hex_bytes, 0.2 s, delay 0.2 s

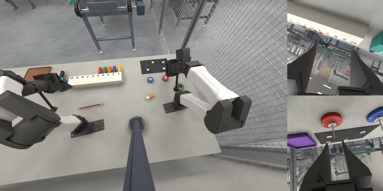R 177 551 438, -23 73 64, -95 -3 -31, 30. L -472 500 298, 24 64 73, -97 24 11, 75. Camera 624, 0 90 44, 100 0 0

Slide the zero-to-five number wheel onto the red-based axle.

done
